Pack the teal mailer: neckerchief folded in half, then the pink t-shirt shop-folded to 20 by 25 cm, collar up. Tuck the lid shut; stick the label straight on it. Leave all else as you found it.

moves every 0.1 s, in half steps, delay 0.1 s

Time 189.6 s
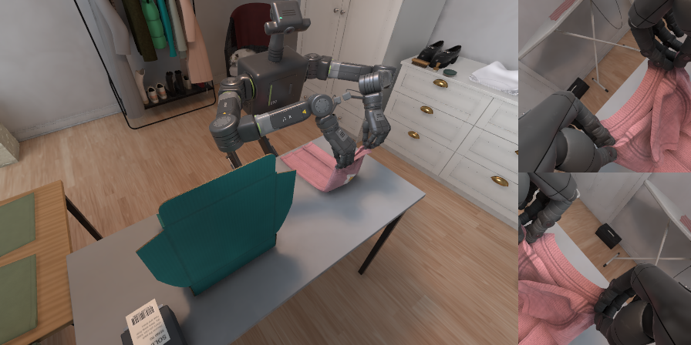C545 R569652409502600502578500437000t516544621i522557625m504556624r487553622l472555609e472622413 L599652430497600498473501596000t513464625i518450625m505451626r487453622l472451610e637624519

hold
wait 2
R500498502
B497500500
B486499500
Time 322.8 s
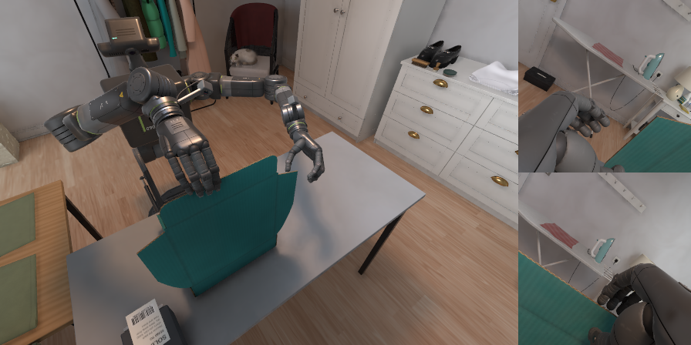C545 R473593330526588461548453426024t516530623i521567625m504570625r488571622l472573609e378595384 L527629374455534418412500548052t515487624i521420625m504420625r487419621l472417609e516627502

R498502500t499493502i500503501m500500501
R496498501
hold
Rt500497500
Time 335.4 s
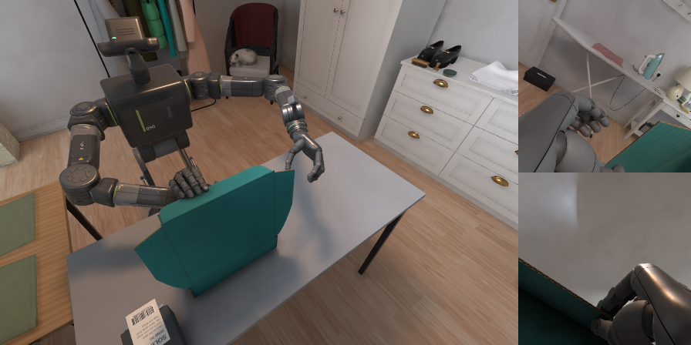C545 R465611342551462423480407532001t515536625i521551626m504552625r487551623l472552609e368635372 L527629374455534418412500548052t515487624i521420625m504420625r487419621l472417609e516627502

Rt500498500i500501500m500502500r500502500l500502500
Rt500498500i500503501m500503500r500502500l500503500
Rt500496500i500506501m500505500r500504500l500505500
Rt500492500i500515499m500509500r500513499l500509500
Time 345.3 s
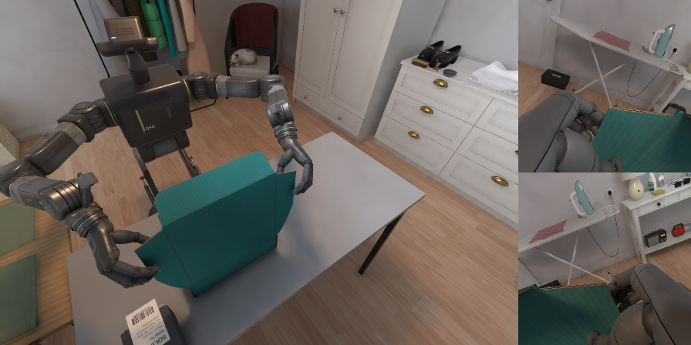C545 R441628310582557508510500400030t515524624i521569625m504568625r488571621l473572609e333625368 L517628360461558428412500548029t515475624i521431625m504431625r487430622l472429609e511619484

Rt500504500i500495500m500495500r500496500l500495500 Lt500496500i500505500m500505500r500505500l500505500
Rt500504500i500495500m500495500r500496500l500495500 Lt500496500i500505500m500505500r500505500l500505500
Rt500504500i500494500m500495500r500496500l500495500 Lt500496500i500505500m500505500r500499500l500505500
Rt500504500i500494500m500495500r500496500l500495500 Lt500496500i500505500m500505500l500505500
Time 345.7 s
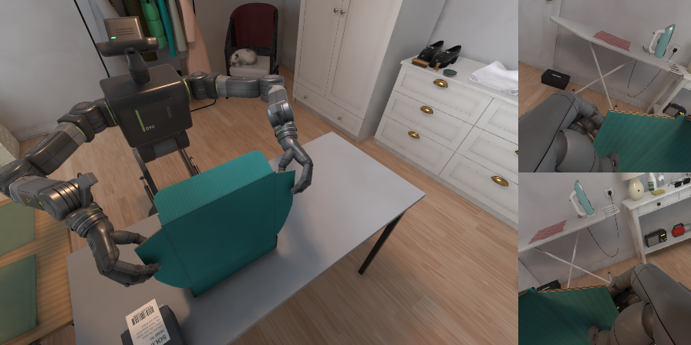C545 R441628310582557508510500400020t515528624i521563626m504562625r488566621l473566609e333625368 L517628360461558428412500548018t515471624i521437625m504437625r487435622l472435609e511619484

Rt500504500i500494500m500495500r500496500l500495500 Lt500496500i500505500m500505500l500505500
Rt500504500i500494500m500495500r500496500l500495500 Lt500496500i500506500m500505500l500505500
Rt500499500i500494500m500495500r500496500l500495500 Lt500495500i500506500m500501500l501505500
Rt500499500i500494500m500495500r500496500l500495500 Lt500495500i500506500m500499500l501505500
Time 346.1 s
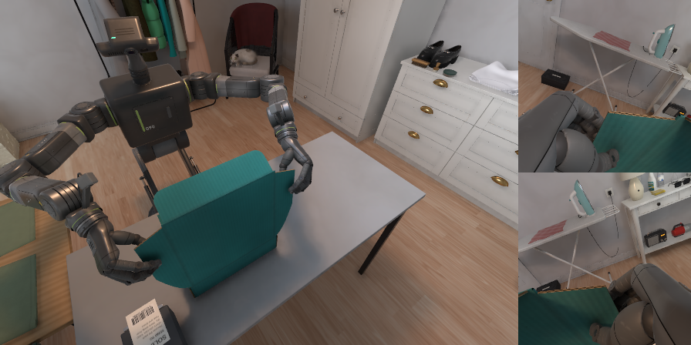C545 R441628310582557508510500400009t515532624i521556626m504556625r488561621l473560609e333625368 L517628360461558428412500548008t515466624i521444626m504443626r487433622l472441609e511619484

Rt500501500i500497500m500497500r500495500l500494500 Lt500495500i500505500l500505500
Rt500507498i500497498m500500499r500499500 Lt500497499i500502499m500503499r500501500l500505500
Rt501512498i500495498m500499499r500499500l500495500 Lt501493497i499504497m500505498
Rr500498499l500496500 L498498502m500504499
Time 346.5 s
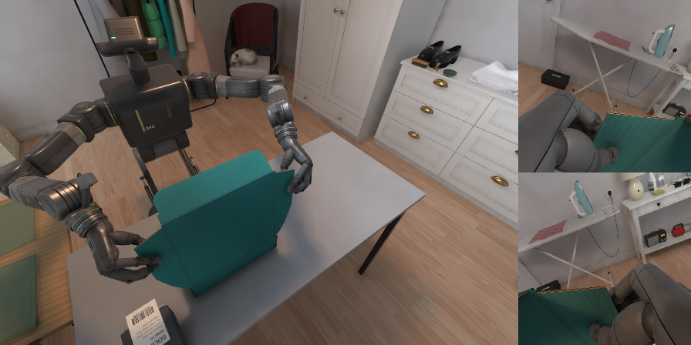C545 R441628310582557508510500400004t515532624i521549625m504553625r488558622l473553609e333625368 L517628360461558428412500548005t515465625i521447626m504443625r487433622l472448609e511619484

Rt501511498m500498500r500499500l500496500 Lt501489497i500505498m500505500r500501500l500503500
Rt501511497 Lm500505499r500501500
hold
Rm500499499r500499500 Li499505498m501506497r500501500
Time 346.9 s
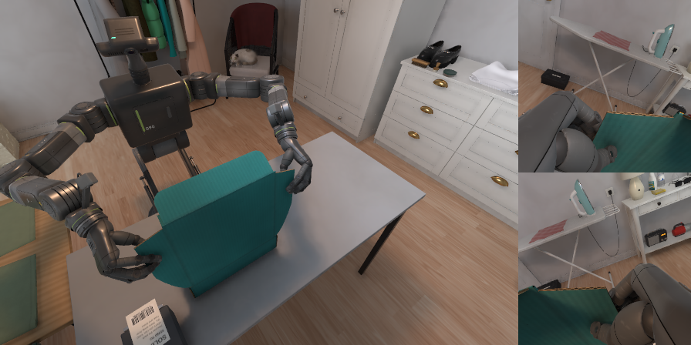C545 R441628310582557508510500400002t515533625i521548625m504552625r488557622l473549610e333625368 L517628360461558428412500548001t515462624i521449626m503444626r487434622l472451609e511619484

Lt501489497r500502500
Rt501511497i499498499
Rr500499499 Lt501489496i500505498
Lm500506497r500502500
Rt501512497 Lt502489496
Rt501512496
hold
Rt501513496m500498499
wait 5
Lm501507497r500502499
hold
hold
R498496502500504500500 L498496504500498502500
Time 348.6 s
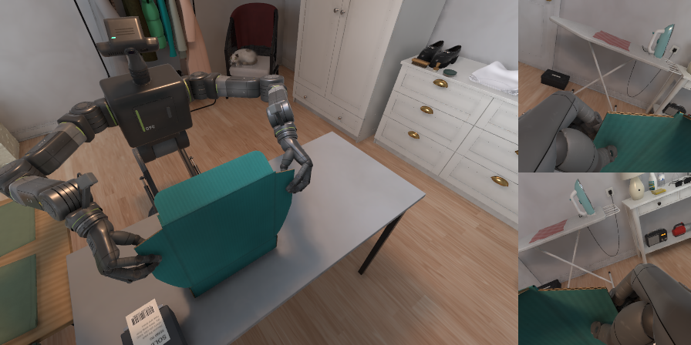C545 R441628310582557508510500400001t515533624i520548625m504552624r488557621l473549609e333625368 L517628360461558428412500548000t515462624i521449625m505445626r487438621l472451609e511619484

R496496501500506500500 L498496504500496502500
R496496503500508500500 L497496506500492500500
R495496505498508500500 L497496506500492500500
R495496505498510500500 L495496505500490500500
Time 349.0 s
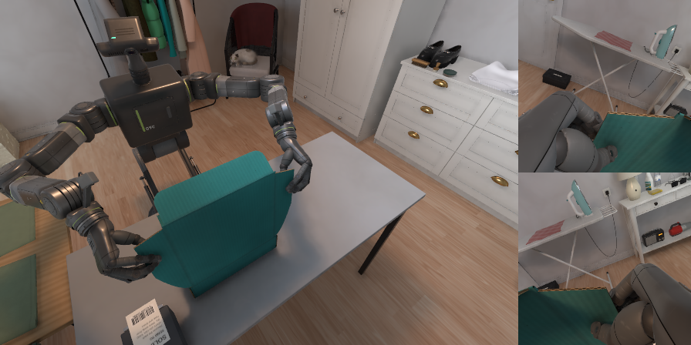C545 R441628310582557506506501400001t515533625i520548625m504552624r488557621l473549609e332625368 L517628360463557427411500545000t515462624i521449625m505445626r487437621l472451609e512619484

R495498505498512500500 L495498505500490500500
R497498506500512500500 L495498507500488500500
R497498508500512500500 L495498507500486502500
R497498508500514500500e500492500 L495498507500486502500
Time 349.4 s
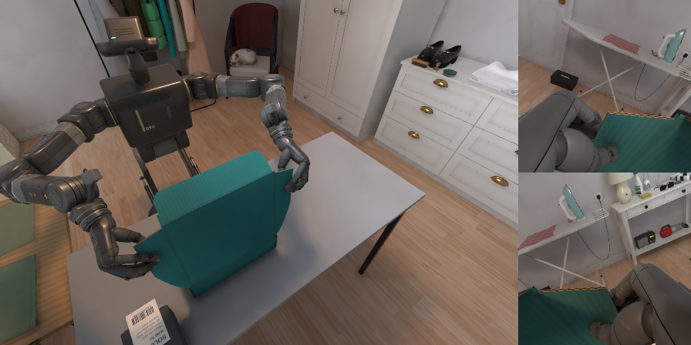C545 R440628310582557500499500400002t515533625i520548625m504552624r488557621l473549609e332625368 L516628360468557424408500539001t515462624i521449625m505445626r487437621l472451609e512618484

R497498510500516500500 L493498507500486500500i499503499m500508496r501501500
R497498510500516500500 L493498507500484500500
R497498510500516500500 L493498507500484500500
R499498508500518500500 L493498507500484502500t503489497r500503499
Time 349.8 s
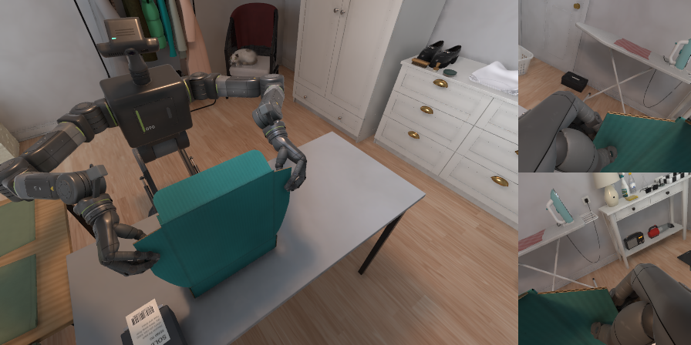C545 R440628312582557492490501401002t514533625i520548625m504552624r487558621l473549609e332624368 L515628361475557421404500530001t514463624i521449625m504444626r488436622l472451609e511618484

R499498510500518500500t503514496i500499499r500499500 L493498507500482502500e495492489
R499498510498518500500 L491498507500482500500e494490485
R499498510498518500500 L491498507500482500500e494492485
R501498510500520500500 L489498505500482500500t505488496e492496481
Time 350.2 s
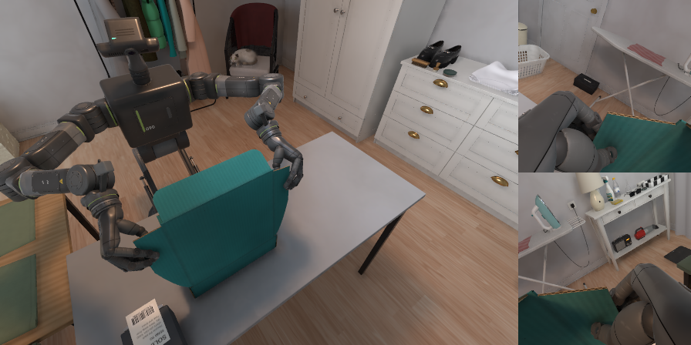C545 R439628313581556483478501402003t514533625i520549625m504552625r487559622l473549609e333623367 L515628362484557419402499519002t514463625i521449625m504444626r488436622l472451609e511617482

R501498510500520500500 L489498505500482502500e492496481
R501498510500520500500 L489498505500482502500e492494483
R500498512498518500500 L489498505500482500500
R500498512498518500500 L489498505500482500500
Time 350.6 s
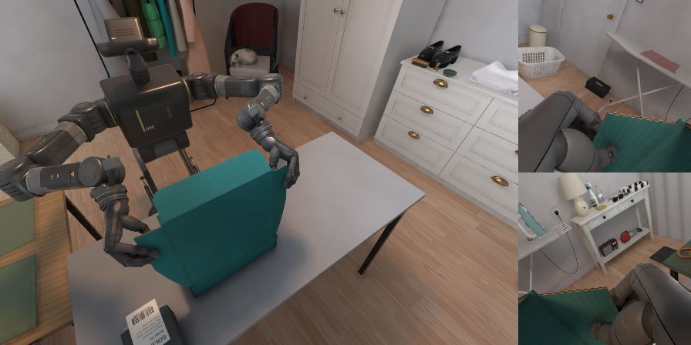C545 R439628314578556473466502406003t514533625i520549625m504552625r487559622l473549609e336623367 L514628363493556418400499507001t515463624i521449625m504444626r487436622l472451609e510616480

R501498510500518500500 L490498503500482500500
R503498510500518500500 L490498503500482502500
R503498510500516500500r500497499 L490498503498482500500
R501498510498516500500 L490498503498484500500
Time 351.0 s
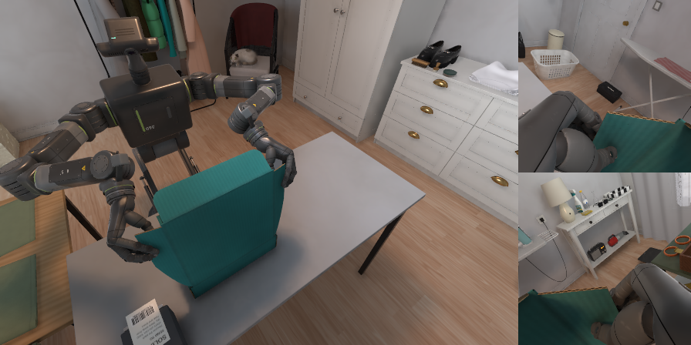C545 R439628315575556464456502410002t514533625i520549625m504552625r487558622l473549609e340622367 L513628364503556417400498495001t515463624i521449625m504444626r487436622l472451609e508615476

R501498510498516500500 L490498503500486500500
R503498510500514500500 L490498503500486502500
R503498508500514500500 L492498503500486502500
R501498506500512500500 L492498501500488500500
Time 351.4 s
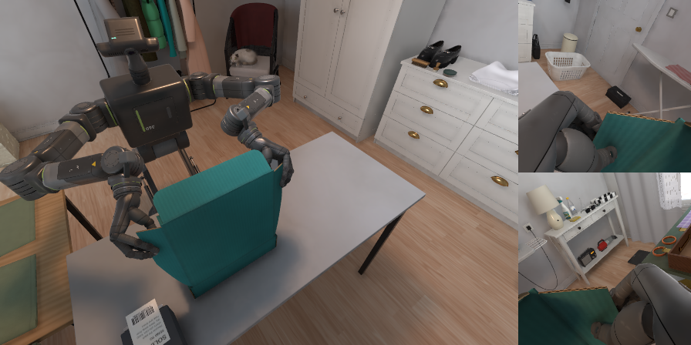C545 R439628316571556457448502415002t514533625i520549625m504552625r487558622l473549609e343622367 L511628364511555417401498485001t515463624i521449625m504444626r487436622l472451609e506615473

R501498506500510500500 L492498501500490500500
R501498506500510500500 L494498501500490500500
R501498506500508500500 L494498501500492502500
R501498506500506500500 L496498501500494502500
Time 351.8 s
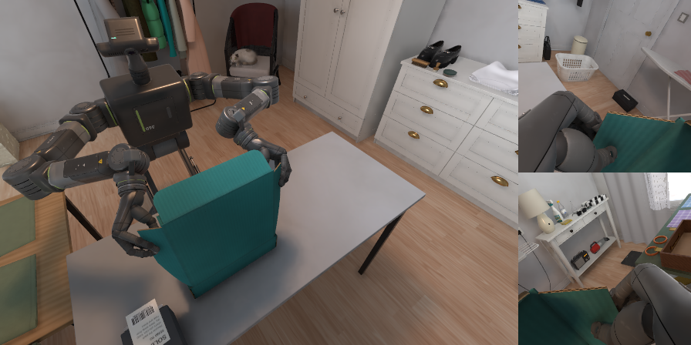C545 R439628317569555453442502419002t514533625i520549625m504552625r487558622l473549609e346622367 L511628364517555418402498479001t515463624i521449625m504444626r487436622l472451609e505614470

L496498501
hold
hold
R501498504 L496498501t505490497i500503499m500507496
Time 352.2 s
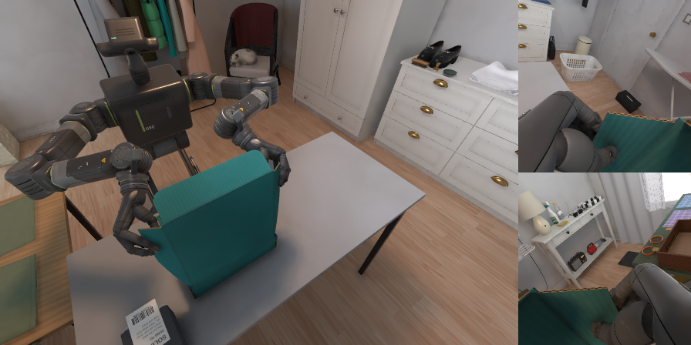C545 R439628317568555452441503419002t515534625i520549625m504552625r487558622l473549609e346622367 L510628364518555419403498477001t515463624i521449625m504444626r487436622l472451609e505614470

R503498508t504512496i500500499 L492498501t504491497i500502499
R502498512t503511496 L488498502t504491498m500506497r500502499
R504498515t503510497e508492501 L484498502t504492498
R506498515 L482498502500500500500t503493498
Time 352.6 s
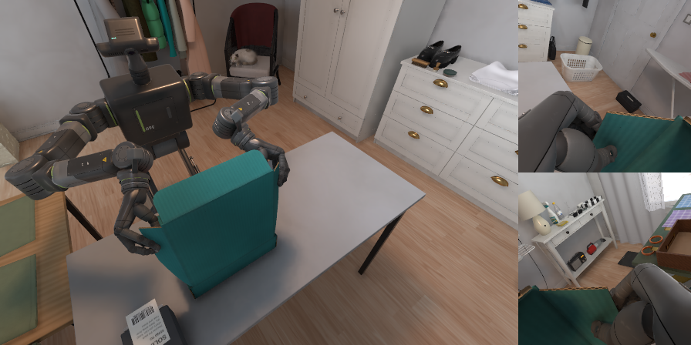C545 R439629318568555452441503420001t515535624i520549625m504553625r487558622l473549609e346621367 L509629365518556419403498477001t515462624i521448625m504443626r487436622l472451609e504614469

R508496515t502508498 L482498500t503494498
R510496515 L482498498
R510496515 L480498497t502496499i500504499r500501500e493492491
R512498516 L480498497
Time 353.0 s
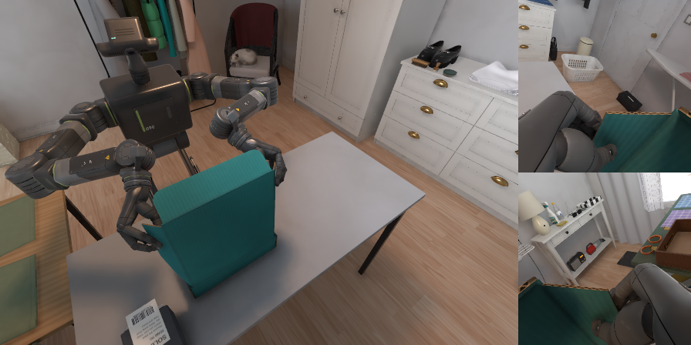C545 R440629320567556451440502420000t516537624i521550625m504553625r487556621l473549609e347621368 L507629365519556419403498476000t516460624i521447626m504443626r487437621l472451609e504614469

R512498516t501505498 L478498495
R512498514 L481498494
R514498514 L481498494i499506498
R514498514 L483498494
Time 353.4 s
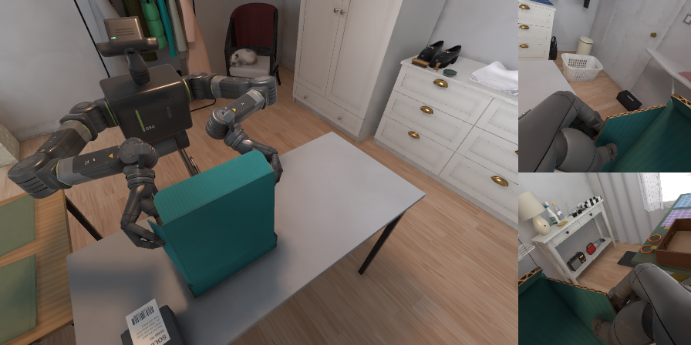C545 R442629321567555451440502420000t516537623i521551626m504553625r487556621l473549609e349621368 L504629364519556419403498476000t517460624i521446626m504445625r487437621l472451609e503613467

R514498514 L483498494t500496499i500505498m500504498
R514498514 L483498492
R517498512 L483498490i500506498
L485498492m500502499
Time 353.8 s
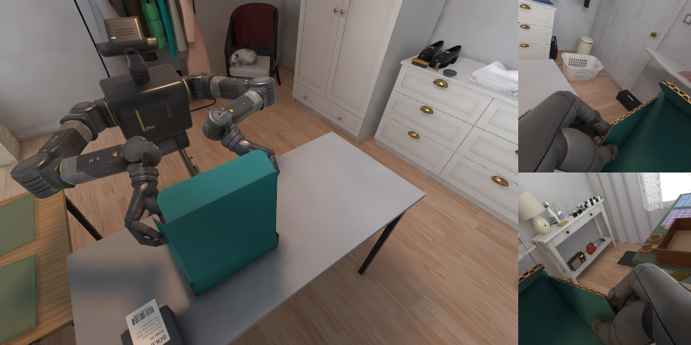C545 R444628323567556451440502420000t516537623i521552626m504552624r487556621l473549609e351620368 L502629363519556419403498476000t517460624i522444627m504447625r487437621l472451609e502613465

Lt499497499
Rt499504499
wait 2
R507498507
R507498509500500500500
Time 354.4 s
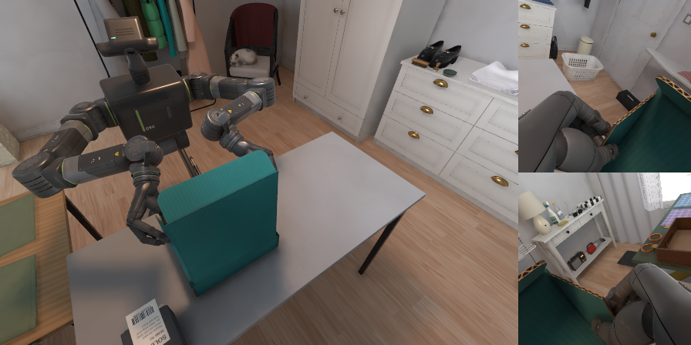C545 R444628323567555451440502420000t516537623i521552626m504552624r487556621l473549609e351620368 L502628363519555419403498476001t517460624i522443627m504446625r487437621l472451609e501613465

R509498509500502500500 Lt498497499i499509497
R511498511500502500500 L492498497
R513498512500502500500
R513498512500502500500 L490498497
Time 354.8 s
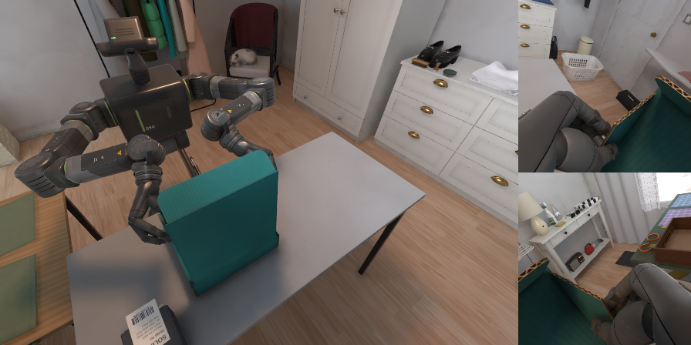C545 R445628324566556449438503422000t516537623i521552626m504551624r487556621l473549609e353620368 L502628363519556419403498476001t517461624i522443627m504446625r487437621l472451609e501613465

R513498512500504500500t498504499m500499500
R511498511 L490500497
R511500511500502500500
R511500511500502500500 L490500497
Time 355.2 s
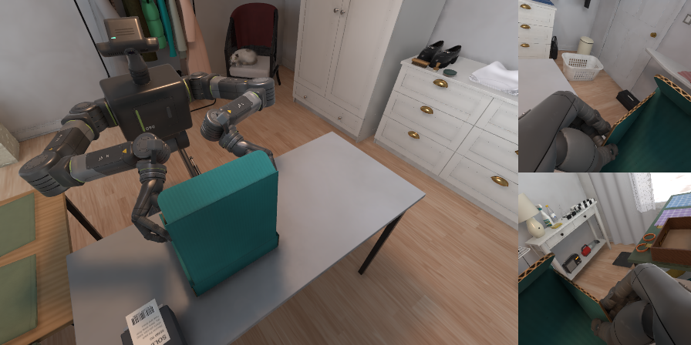C545 R446628325564556447435503424001t516537624i521553626m504552625r487556621l473549609e356620369 L502628362519555419403498476001t517461624i522442627m504446625r487437621l472451609e501613465

hold
Lt497497499i499510497
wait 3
R507500511498498500500t497503499i500494498 L490500501498504500500
R504502515496498498500 L488502502496504498500
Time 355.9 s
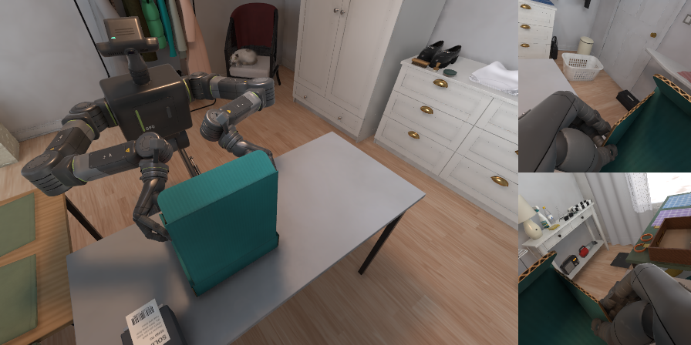C545 R446628325563555446434503425001t516537624i521554626m504552625r487556621l473549609e357620369 L501628362519555419403498476002t516461624i521442627m504446625r487437621l472451609e501613465

R504502519494496497500 L485504506494502497500
R502504518494496497500 L485504508494502497500
R502504518494496497500 L485504508494504497500
R500504518495496495500 L485504506494504497500i499512496m501502499
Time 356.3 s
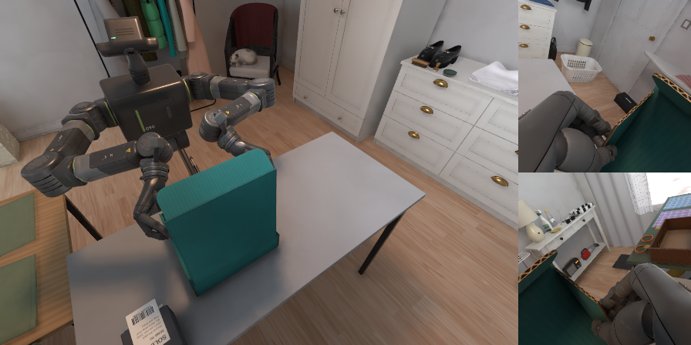C545 R445629327564552444434501425001t515537624i521554627m504552625r487556621l473549609e356621369 L500629364521552417403499475003t515461624i521441627m504446625r487437621l472451609e502614466

R502504518495496495500e494500499 L485504506495504495500
R500504518495498495500e494500499 L483504508495504495500
R501504520494498497500 L483506508494504497500
R499506520492496497500 L483506508494504497500
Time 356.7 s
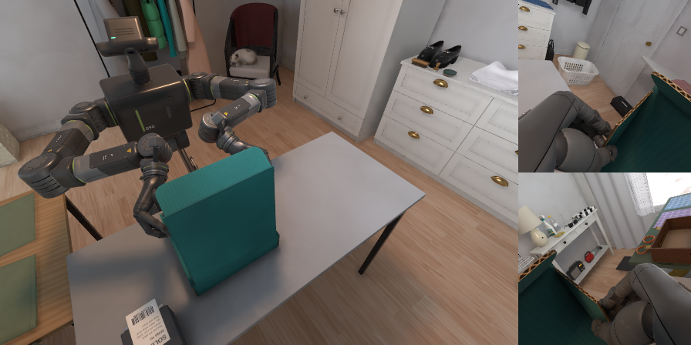C545 R444629329566548442434500425001t515537624i521554627m504552625r487556621l473549609e354621368 L499630366522548415403501476003t515462624i521441627m504445625r487437621l472451609e503615467

R500506518493496495500 L485506508494504497500
R500506516495496495500 L485506506495504495500
R502506516495496495500 L485506506495504495500e504518501
R500506518494496497500 L485506506495504495500e502522498
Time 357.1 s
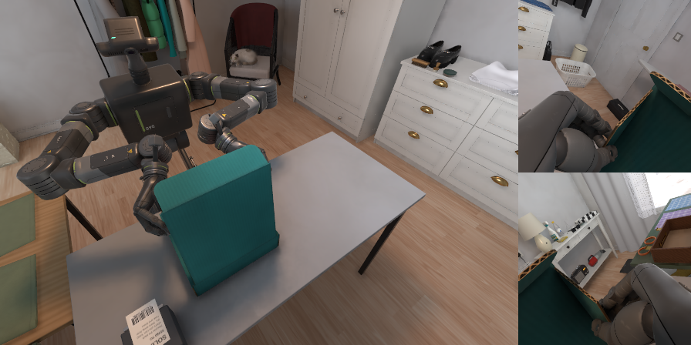C545 R443630331567544440434499425001t515537624i521554627m504552625r487556621l473549609e352623368 L497630368523544413403503476004t515462624i521441627m504445625r487437621l472451609e504617468

R500506518494498497500 L485506508494504497500e504524501
R500506518494498497500 L485506506494504497500e502518500
R502506518495496495500 L485506506494504497500t500495498m500502499e502518500
R500506518493496495500e496518499 L483506508495504495500e502518500
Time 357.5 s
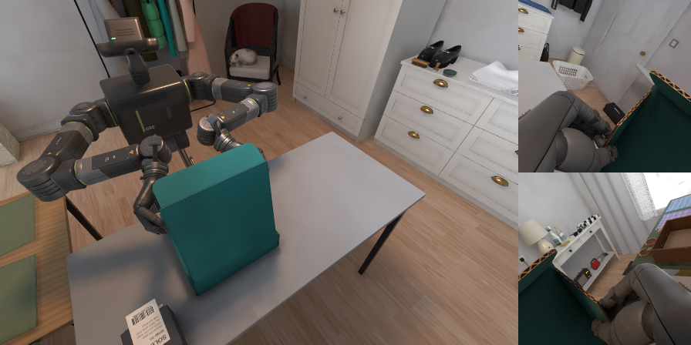C545 R442631333568540438434497425001t515537624i521554627m504552625r487556621l473549609e351625368 L496631370524540412403504475004t515462624i521441627m504445625r487437621l472451609e505621468

R500508516492496497500i500492497m501500499e498522500 L485508508495504495500e502520500
R500508516494496497500e500522500 L485508506495504495500e502520500
R500508516494496497500e498520500 L485506506494504497500e502520500
R500508516495496495500t499503499m500499500e500520500 L485506508494504497500e502518502
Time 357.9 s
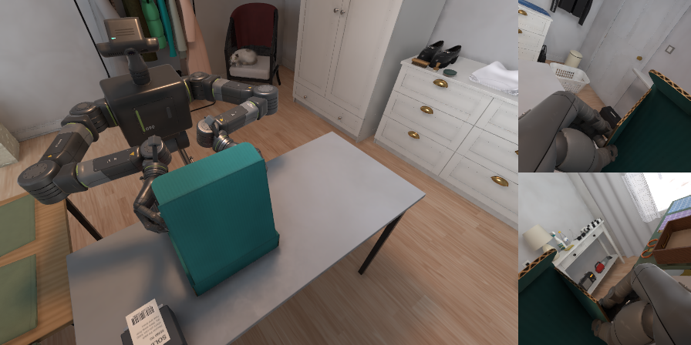C545 R440632335569535437434496425002t515536624i522554627m505552624r487556621l473549609e350628367 L494633371525536410403506475004t516462624i521441627m504445625r487437621l472451609e505624469

R502508516495498495500e500518500 L485508506494504497500e502518502
R502508516494498497500e500518502 L485508506495504495500e500518500
R502508516492496497500e500520502 L485508506495504495500e500520502
R500508516492496497500e498520502 L485508508495504495500e500520502
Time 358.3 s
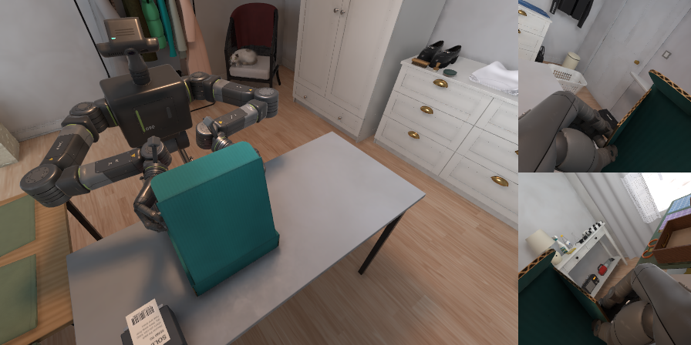C545 R439634337570531435433495426002t516536624i522554627m504552624r487556621l473549609e349632368 L493634373526531409403507475004t516462624i521441628m504445625r487437621l472451609e505628469

R500508516494496497500e498520500 L485508508494504497500e502520502
R500508516494496497500e500520500 L485508506494504497500e500520500
R500508514494496497500e500520502 L487508506496504498500e500518500
R500508514494496497500e500518502 L487508506497504496500e500518502
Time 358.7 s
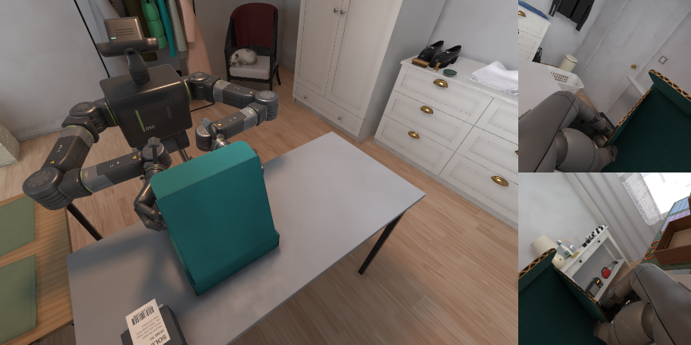C545 R438635339571527434434493426002t516536624i522554627m504552624r487556621l473549609e348635368 L492635375527527408404508475004t516462624i521441627m504445625r487437621l472451609e506631470

R500508514494498497500e500518502 L487508506497504496500e500520502
R500508516494498497500e500520502 L485508506495504495500e498520502
R500508514494498497500e499520504 L487508506e498520502
R500510514494496497500e498520504 L487508506496504498500e498520502
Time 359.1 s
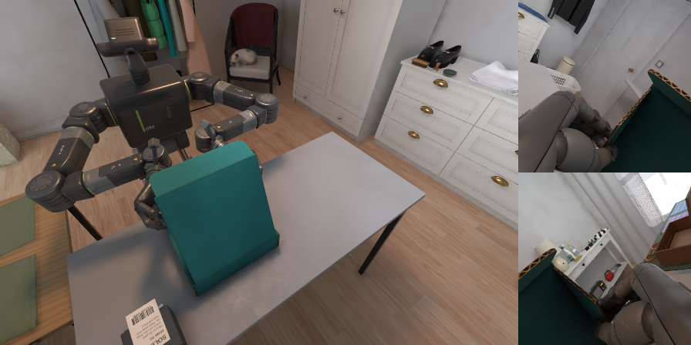C545 R437636341571523433433492426002t516536624i522554627m504552624r487556621l473549609e348639368 L491637377527523407404510474004t516462624i521441627m504445625r487437621l472451609e506635470

R500510514494496497500e498522502 L487510506496504498500e498522502
R500510514496496498500e499524504 L485510506495504495500e498522502
R500510514496498498500e499524504 L487510506495504495500e498524502
R500510514494498497500e499524504 L487510504e498524502
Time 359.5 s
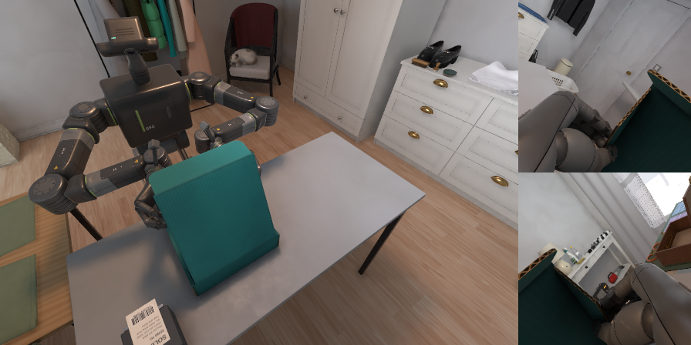C545 R436638342572519433433492426002t516536624i522554627m504552624r487556621l473549609e347643369 L490638379528519406404511474004t516462624i521440628m504445625r487437621l472451609e506639471

R502510512e499526504 L487508504496504498500e498526502
R503508510496496499500e499522506 L488506502e496522501
L490504501
hold
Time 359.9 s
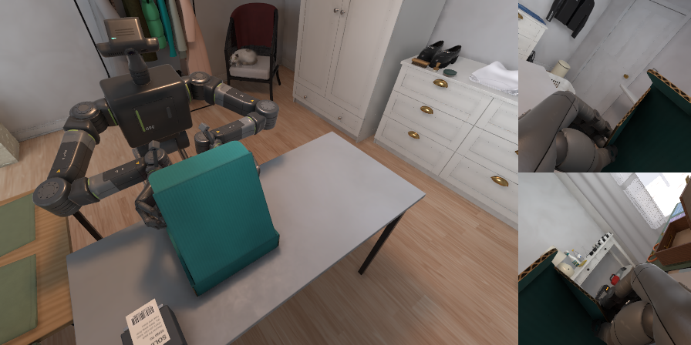C545 R435639344572516432433491426002t516536624i522554627m504552624r487556621l473549609e347646369 L489639380528517405404512474004t516462624i521440628m504445625r487437621l472451609e505643472

hold
hold
R503504508498498500500 L492504499500502498500
R501508510e499518504 L490506503498502498500e498516502
R500510512498496498500e499524506 L487510504498504498500e498524504
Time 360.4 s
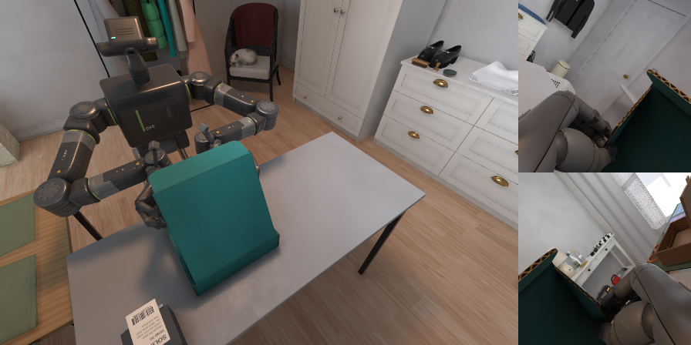C545 R435639344572515432433490427002t516536624i522554627m504552624r487556621l473549609e346648370 L489640380529516406404513473004t516462624i521441627m504445625r487437621l472451609e505644472

R500510512498496498500e497524506 L487510504498504498500t499496499m500501500e497524506
R500512512496496499500e497520506 L487510504498504498500e498520504
R500512512496498499500e497518506 L487510504498504498500e498518504
R500512512496498499500e497518506 L487512504498504498500e497518506
